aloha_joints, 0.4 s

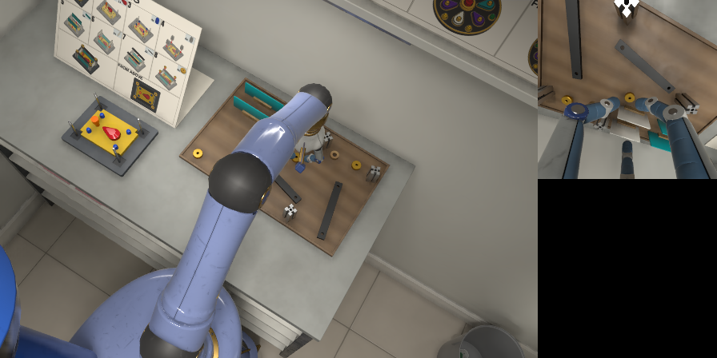R joints -5 39 -3 85 2 53 -81, 602 29 961, 5 0 -100, 13 99 0, 63, tips 0 -21 146, 16 12 147, -67 39 147. Torso joints 564. Base. Camera 38 -134 2079, 38 16 -91, 53 -84 7
[-0.093, 0.685, -0.057, 1.476, 0.040, 0.933, -1.411, 0.44, 0.000, -0.021, 0.146, 0.016, 0.012, 0.147, -0.067, 0.039, 0.147, 0.564, 0.000, 0.000, 0.000]

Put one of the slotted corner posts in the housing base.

[0.076, 0.823, -0.054, 1.231, 0.038, 1.021, -1.559, 0.44, 0.000, -0.021, 0.146, 0.016, 0.012, 0.147, -0.068, 0.039, 0.147, 0.564, 0.000, 0.000, 0.000]
